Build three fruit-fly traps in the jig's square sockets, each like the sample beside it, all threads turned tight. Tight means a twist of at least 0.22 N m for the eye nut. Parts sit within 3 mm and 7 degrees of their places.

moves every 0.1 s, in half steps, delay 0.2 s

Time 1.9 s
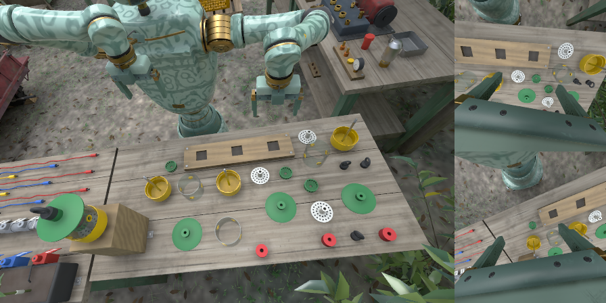C560 R421614371500600500600500493110e349555384 L521629357499600499600501492110e556596416

hold
R499500502500498500500
R497498501500494500500
R493496500497484501500 L499498502
R489494503497472501500e490500501
R485494503497462501500e486500504
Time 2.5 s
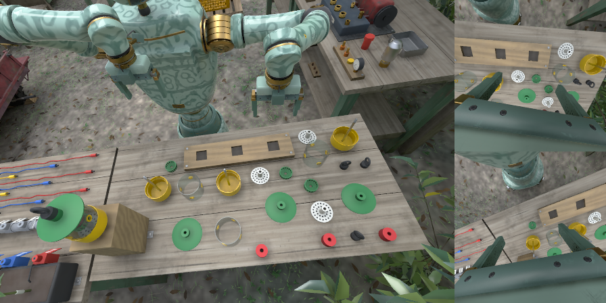C560 R421614371500600500600500497110e349556383 L521629357499600500600501492110e556596416

R482490503496452502500e482500503
R477490503494442503500e480504502
R474488501493432505500e476504502
R469488501492424507500e473506503
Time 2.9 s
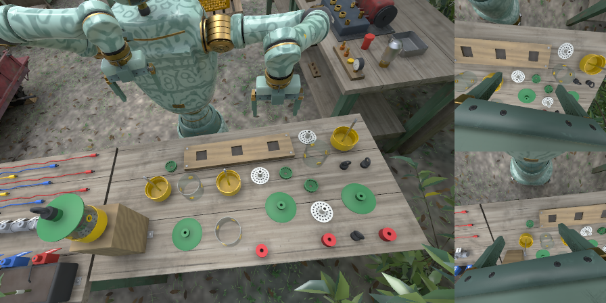C560 R418612372499600497596501528110e346556384 L520629357499600499600501492110e556597416

R468486500491418508500e472504505
R467486502490414510500e469506505
R465484501489410515500e468506507
R462482499488406516500e468508507
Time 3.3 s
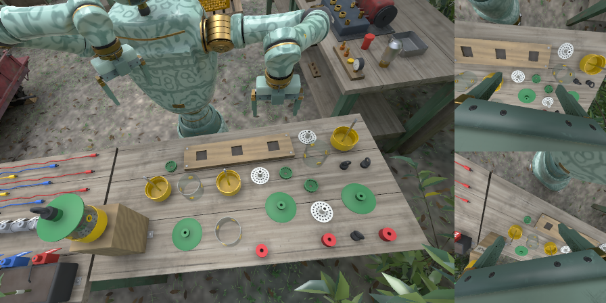C560 R411610372499599490566509575110e340557385 L520629357499600500600501492110e556596416

R463482497487404518500e465508508
R463484497485404522500e467508509
R463484497486406524500e467510509
R462482494487410527500e468508512
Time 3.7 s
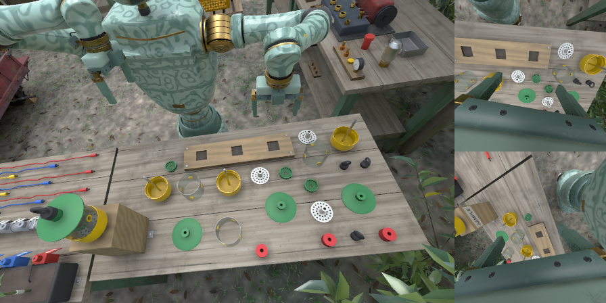C560 R403606371498598479500521598110e333559386 L520629357499600499600501492110e556596416

R465482493486414529500e468508512
R465484496485418530500e471510511
R467484497485424530500e471510511
R471484495487430530500e472508512
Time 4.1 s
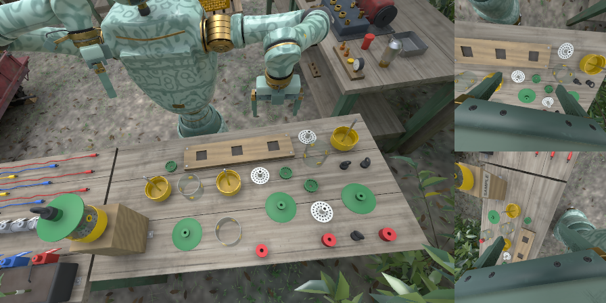C560 R396603370497594467437524574110e326561388 L520629357499600500600501492110e556596416

R472486496488440528500e478508510
R476488498489448526500e482508508
R480490498489458524500e484506507
R485492498491466520500e487504506
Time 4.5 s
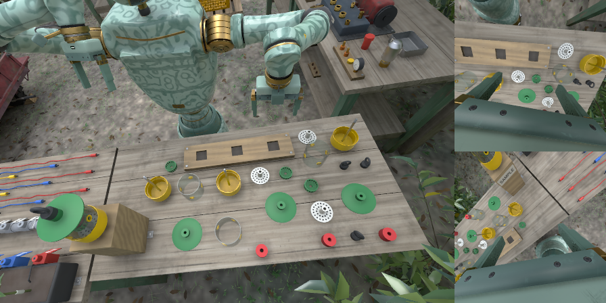C560 R389600369497590456406513532110e320563390 L520629357499600500600501492110e556597416

R489494498494474515500e490502506
R492494498497484510500
hold
hold
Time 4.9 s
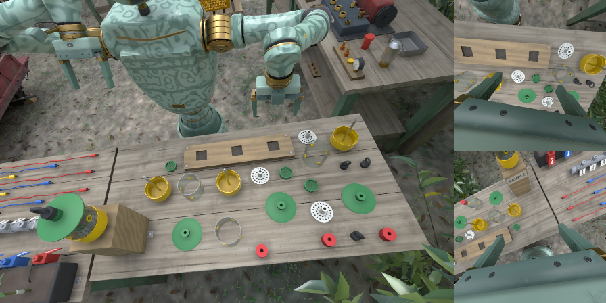C560 R386598368497587450400501509110e317564392 L520629357499600499600501492110e556596416

R499500502500500500500
hold
hold
hold
hold
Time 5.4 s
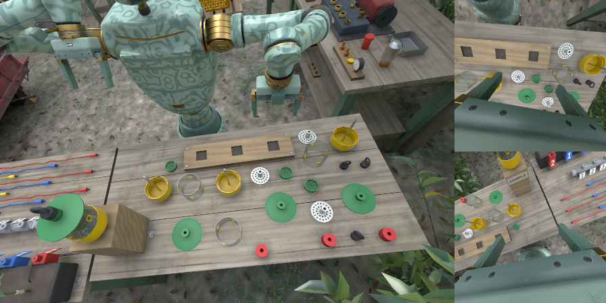C560 R386598368497587450400500507110e317565392 L520629357499600500600501492110e556596416

L500498500500504500500
L497494498498510499500
L494488494495522497500
L489482491494534494500
L485476489493546492500
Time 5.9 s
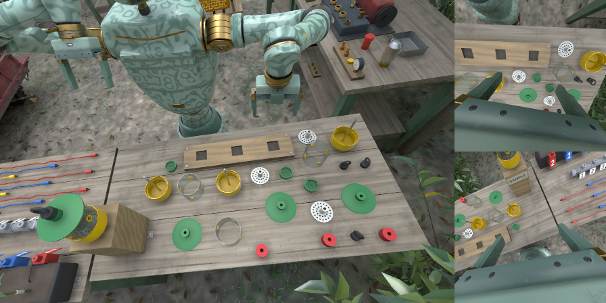C560 R386598368496587450400500507110e317565392 L520628357500600499599500487110e556596416

R500498500 L480472486492556491500
L477468484491566488500
L472464484493574484500e488466484
L468462484492582482500e485462482
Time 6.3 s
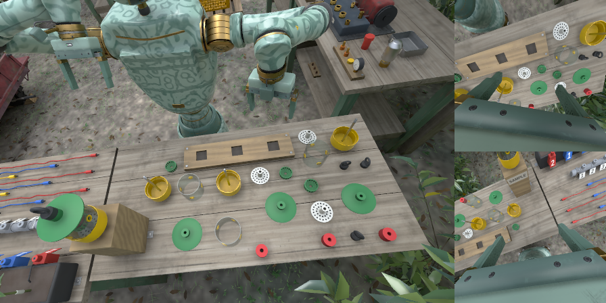C560 R386598368496587450400500507110e317564392 L517623354505600492588492453110e555593413

L463458484491588479500e485466482
L461458484493592475500e483464481
L458460485495594472500e481464480
L455460486496594470500e480464482
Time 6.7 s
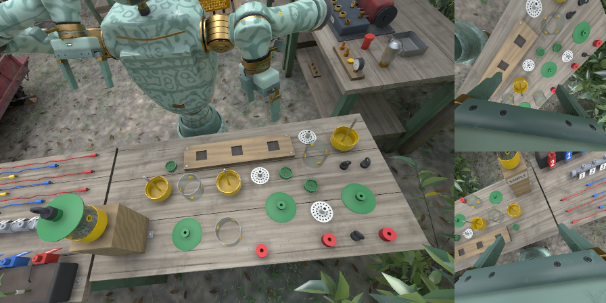C560 R386598368496587450400500507110e317564392 L510615350511598481542478412110e552585410

L453462489497594468500e480468482
L454462492497590468500e479468484
L455466495498586467500e479470484
L456470496498578467500e480472486
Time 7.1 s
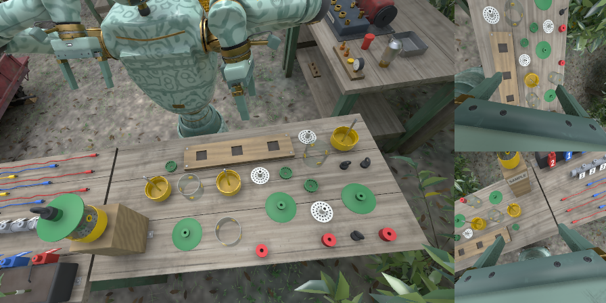C560 R386598368496587450400500507110e317565392 L500607347516594469471474408110e548578405

L461476496499570469500e482478487
L464478498500562472500e484482488
L470482499501552475500e484482491
L477486500500542479500e488486493
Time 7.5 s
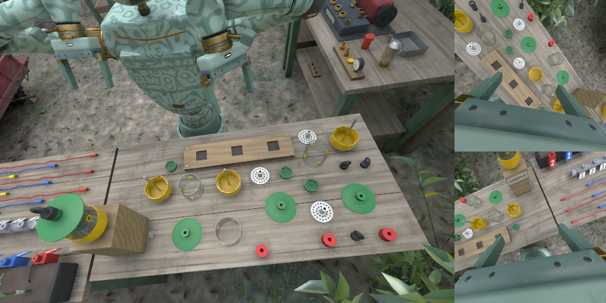C560 R386598368496587450400500507110e317565392 L491601346518589459422487438110e543572402

L481490501500530484500e490488494
L487494502501518491500
L495496501499508497500
hold
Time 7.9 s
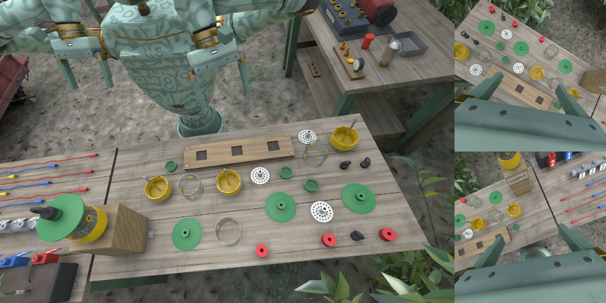C560 R386598368496587450400500507110e317564392 L486598346518587454407500463110e540568400

hold
hold
hold
B499502501
B498508503
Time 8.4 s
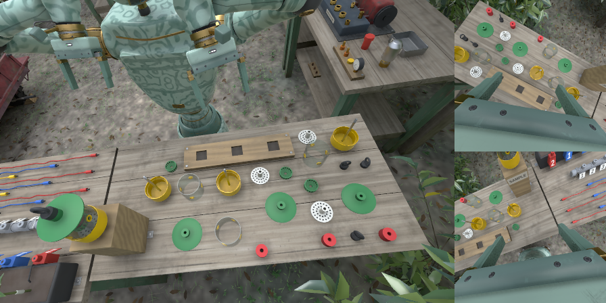C560 R386598368497587450400500507110e317565392 L486598346518586453407500464110e540568400

B496516505
B495523507
B493529510
B491535512
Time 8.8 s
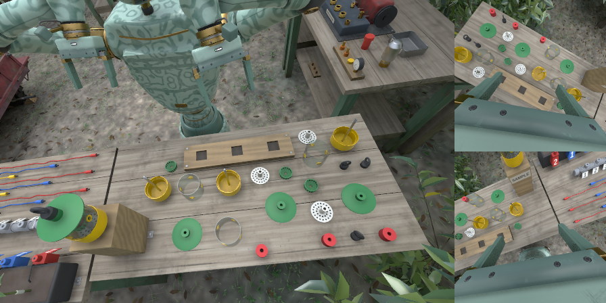C560 R391598368497587450400500506110e320565392 L492598348519586453407500463110e544568402

B489540514
B489544515
B488546516
B487548517
